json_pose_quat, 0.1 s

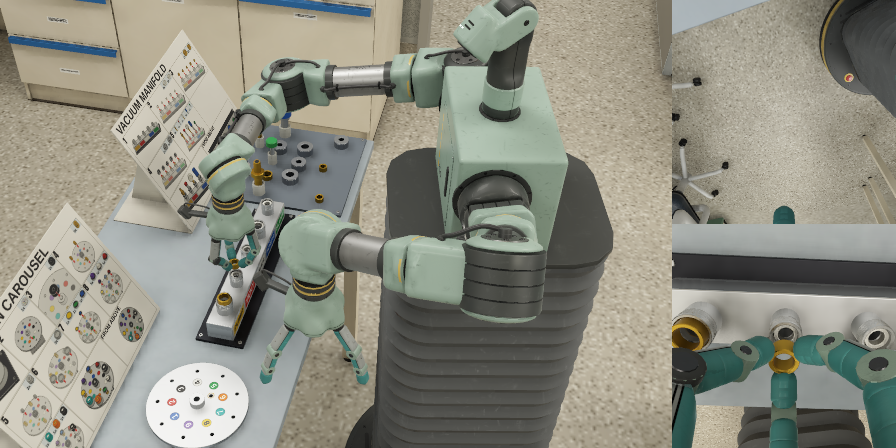R 499 -29 969, 0 0 -100, -65 -76 0, 16, tips 0 -16 146, 14 8 146, -14 8 146. L 326 360 1162, 0 0 -100, 0 -100 0, 142, tips 0 82 147, 71 -41 147, -71 -41 147. Base. Camera 298 1178 2190, 0 -73 -68, -100 -1 1
{"right": {"position": [0.499, -0.029, 0.969], "rotation": [0.000, 0.939, -0.344, 0.002], "gripper": 0.016, "thumb": [0.000, -0.016, 0.146], "index": [0.014, 0.008, 0.146], "middle": [-0.014, 0.008, 0.146]}, "left": {"position": [0.326, 0.360, 1.162], "rotation": [0.001, 1.000, 0.001, 0.000], "gripper": 0.142, "thumb": [0.000, 0.082, 0.147], "index": [0.071, -0.041, 0.147], "middle": [-0.071, -0.041, 0.147]}, "base": [0.000, 0.000, 0.000]}

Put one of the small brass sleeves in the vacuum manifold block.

{"right": {"position": [0.499, -0.029, 0.964], "gripper": 0.001, "thumb": [0.000, -0.012, 0.144], "index": [0.008, 0.004, 0.143], "middle": [-0.008, 0.005, 0.144]}}
